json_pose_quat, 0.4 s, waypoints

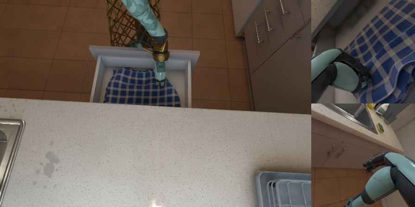R 428 4 1042, 0 0 -100, 100 0 0, 81, tips 13 -10 103, 18 89 104, 3 90 105. L 213 484 769, -2 -4 -100, -56 -83 4, 0, tips 12 -39 102, 18 -44 103, 3 -41 103. Camera 460 728 1457, -23 -24 -94, -74 67 1
{"right": {"position": [0.428, 0.004, 1.042], "rotation": [0.001, -0.707, -0.708, 0.001], "gripper": 0.081, "thumb": [0.013, -0.010, 0.103], "index": [0.018, 0.089, 0.104], "middle": [0.003, 0.090, 0.105]}, "left": {"position": [0.213, 0.484, 0.769], "rotation": [0.021, 0.955, -0.295, -0.006], "gripper": 0.000, "thumb": [0.012, -0.039, 0.102], "index": [0.018, -0.044, 0.103], "middle": [0.003, -0.041, 0.103]}}

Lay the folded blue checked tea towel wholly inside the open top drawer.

{"right": {"position": [0.427, 0.004, 1.043], "rotation": [0.000, -0.706, -0.708, 0.001]}, "left": {"position": [0.206, 0.487, 0.767], "rotation": [0.021, 0.949, -0.314, -0.011], "gripper": 0.007, "thumb": [0.013, -0.030, 0.105], "index": [0.018, -0.049, 0.106], "middle": [0.004, -0.050, 0.106]}}
